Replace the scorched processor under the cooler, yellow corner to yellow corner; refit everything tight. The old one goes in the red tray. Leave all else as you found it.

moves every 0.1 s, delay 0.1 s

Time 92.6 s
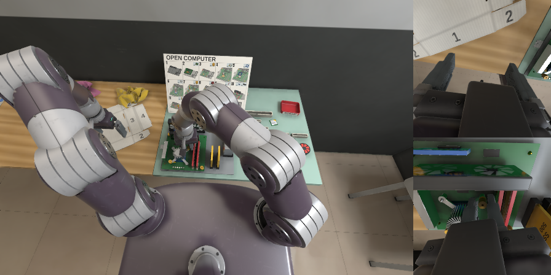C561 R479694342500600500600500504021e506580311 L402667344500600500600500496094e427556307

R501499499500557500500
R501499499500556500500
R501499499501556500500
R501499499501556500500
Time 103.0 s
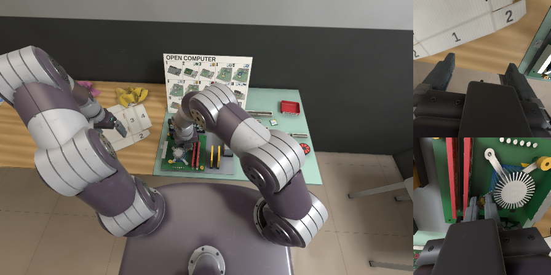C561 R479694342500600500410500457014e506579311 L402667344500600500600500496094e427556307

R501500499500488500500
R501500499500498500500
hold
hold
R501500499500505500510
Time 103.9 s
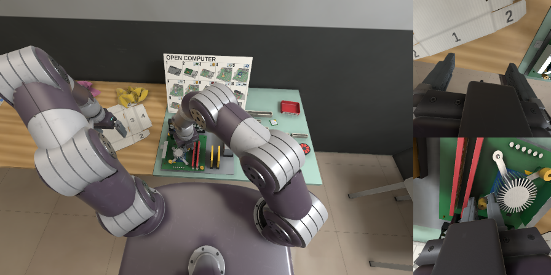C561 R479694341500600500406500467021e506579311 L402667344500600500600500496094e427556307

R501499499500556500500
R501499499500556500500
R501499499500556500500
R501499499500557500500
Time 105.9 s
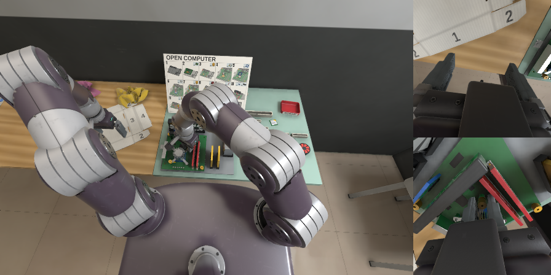C561 R479694342500600500569500428021e506579311 L402667344500600500600500496094e427556307

R501499499500556500500
R501499499500556500500
R501499499500556500500
R500499499501557500500
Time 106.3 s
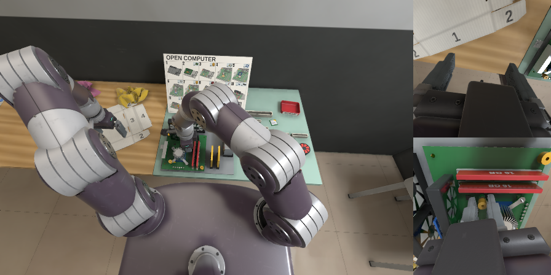C561 R479694342500600500504500400021e506579311 L402667344500600500600500496094e427556307

R501499499501552500479
R501499499500528500500
R501499499500501500500
R501499499500473500500
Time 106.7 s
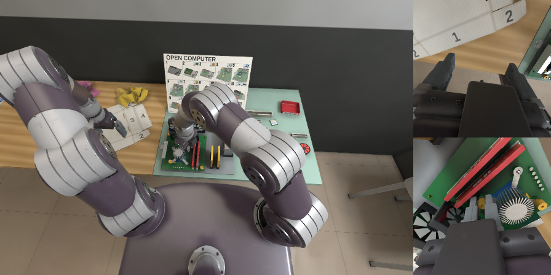C561 R479694342500600500442500419014e506579311 L402667344500600500600500496094e427556307

R501499499500453500500
R501499499500445500500
R501499499500443500500
R501499499499443500500
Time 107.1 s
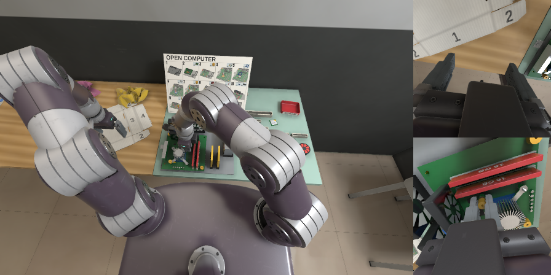C561 R479694342500600500505500400014e506579311 L402667344500600500600500496094e427556307

R501499499499444500500
R501499499500444500500
R501499499500444500500
R501499499499444500500
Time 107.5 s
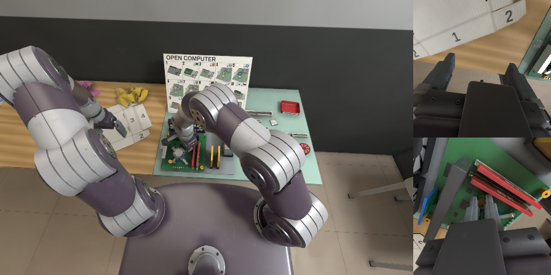C561 R479694342500600501578500437014e506579311 L402667344500600500600500496094e427556307

R501499499499443500500
R501499499500443500500
R501499499500444500500
R501499499500444500500
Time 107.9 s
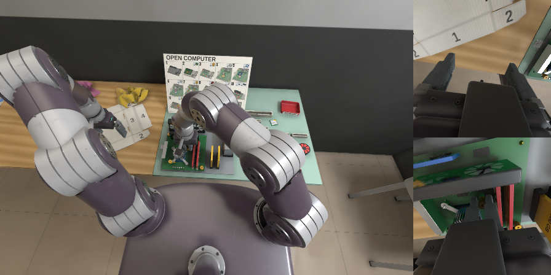C561 R479694342500600500599500516014e506579311 L402667344500600500600500496094e427556307

R501500499500443500500
R501500499500443500500
R501500499500444500500
R501500499499444500500
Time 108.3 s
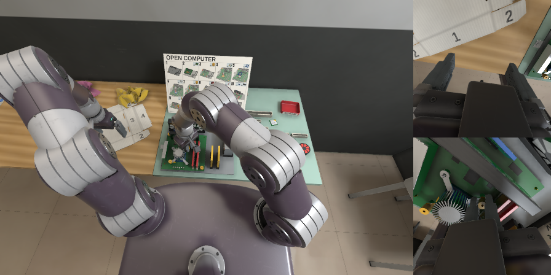C561 R479694342500600500554500584014e506579311 L402667344500600500600500496094e427556307

R501500499499443500500
R501500499500443500500
R501500499500444501500
R501500499500444501500
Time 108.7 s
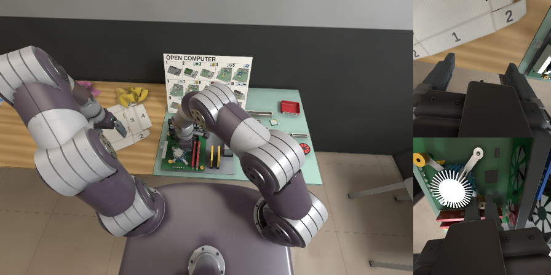C561 R479694342500600500484500599014e506579311 L402667344500600500600500496094e427556307

R501500499500443500500
R501500499500443500500
R501500499500444500500
R501500499500444500500
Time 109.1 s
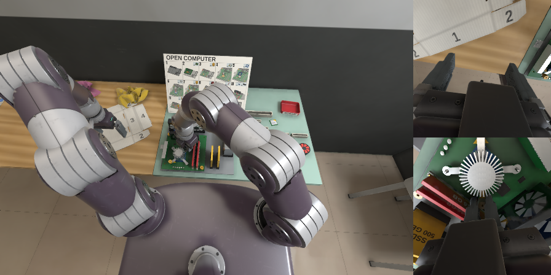C561 R479694342500600500416500554014e506579311 L402667344500600500600500496094e427556307

R501500499500443500500
R501500499499443500500
R501500499499447500500
R501500499500467500500
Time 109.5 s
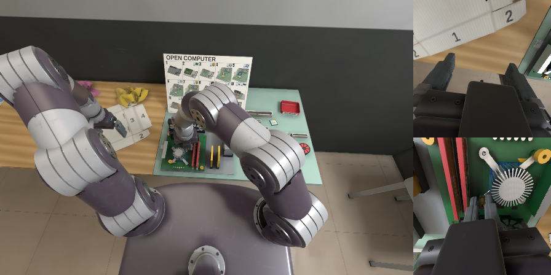C561 R479694342500600500403500474014e506579311 L402667344500600500600500496094e427556307

R501500499500488500500
hold
hold
R501500499500505500510
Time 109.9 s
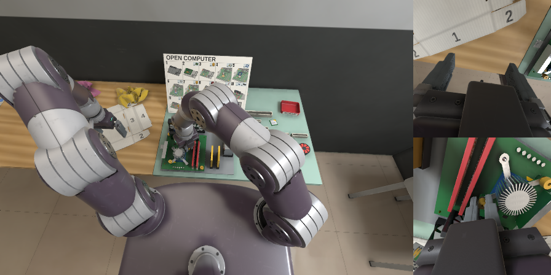C561 R479694342500600500415500447014e506579311 L402667344500600500600500496094e427556307

R501500499500513500507
R501500499500531500500
R501499499500547500500
R501498499501555500500
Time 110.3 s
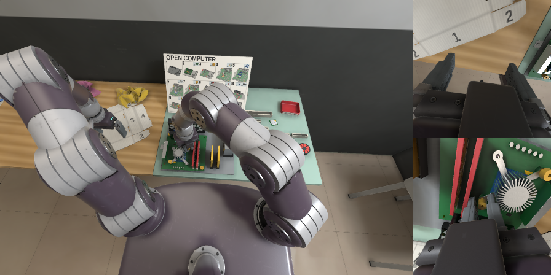C561 R479694341500600500403500476021e506580311 L402667344500600500600500496094e427556307

R501499499501556500500
R501499499500556500500
R501499499500557500500
R501499499500557500500
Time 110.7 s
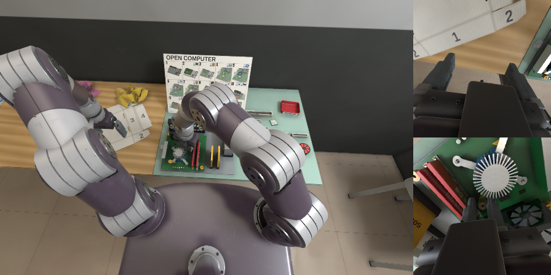C561 R479694342500600500411500546021e506579311 L402667344500600500600500496094e427556307

R501500499500556500500
R501499499500556499500
R500499499500556499500
R500499499501556500500
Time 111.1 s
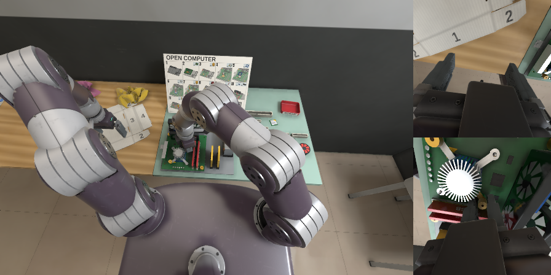C561 R479694342500600500475500597021e506579311 L402667344500600500600500496094e427556307

R501499499501557500500
R501499499500557500500
R501499499500556500500
R501499499500556500500
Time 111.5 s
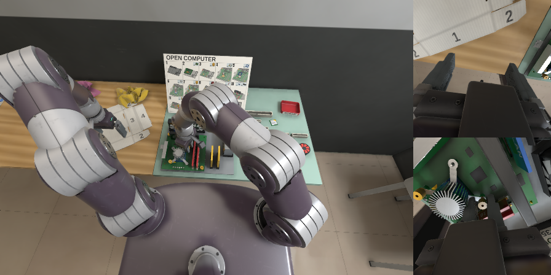C561 R479694342500600500556500583021e506579311 L402667344500600500600500496094e427556307

R501499499500552500479
R501499499500529500500
R501499499500503500500
R501498499500488500500
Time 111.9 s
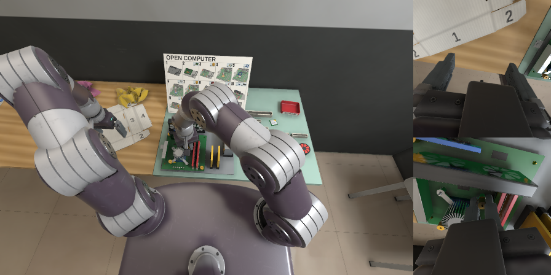C561 R479694342500600500595500530014e506579311 L402667344500600500600500496094e427556307

R501497499500480500500
R501497499500466500500
R501497499500452500500
R501497499500445501500
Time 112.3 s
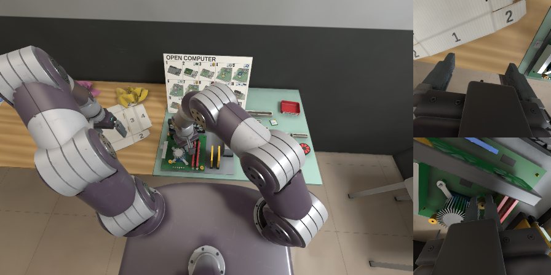C561 R479694341500600500581500558014e506579311 L402667344500600500600500496094e427556307

R501497499500443501500
R501497499500443500500
R501497499500443500500
R501497499500444501500
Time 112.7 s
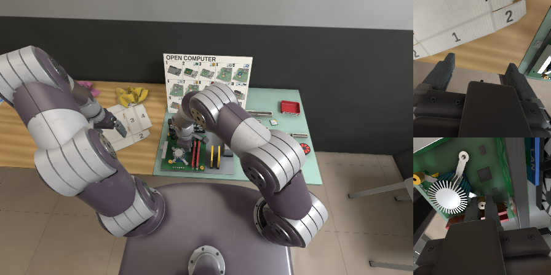C561 R479694341500600500502500600014e506579311 L402667344500600500600500496094e427556307

R501497499500444501500
R501497499500444500500
R501497499500443500500
R501497499500443500500
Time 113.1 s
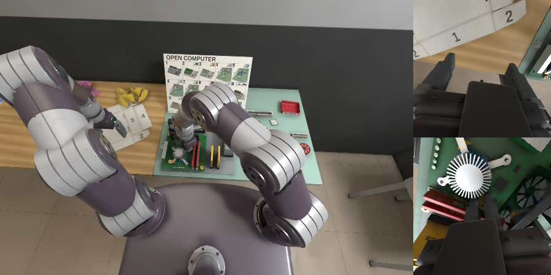C561 R479694341500600500427500568014e506579311 L402667344500600500600500496094e427556307

R501497499500444500500
R501497499500444500500
R501499498500447500500
R501500498500467500500
